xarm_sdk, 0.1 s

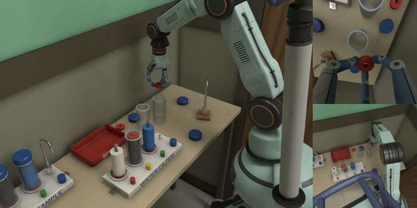R 424 -224 990, 0 -1 -100, 79 -61 1, 34, tips 0 -23 146, 23 13 146, -22 13 146. Base. Camera 66 868 1619, 27 -80 -54, -95 -31 -2
arm.set_servo_cartesian([423.5, -223.7, 990.3, 179.5, 0.2, 52.2])
arm.set_gripper_position(202)
arm.move_thumb(0.0, -22.8, 146.2)
arm.move_index(22.9, 13.1, 146.3)
arm.move_middle(-22.0, 13.0, 146.2)
base.move(0.0, 0.0, 0.0)

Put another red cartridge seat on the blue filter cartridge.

arm.set_servo_cartesian([414.8, -172.7, 1010.3, 180.1, 0.1, 51.4])
arm.set_gripper_position(113)
arm.move_thumb(0.0, -17.4, 144.2)
arm.move_index(16.3, 8.9, 143.9)
arm.move_middle(-15.4, 9.5, 144.0)
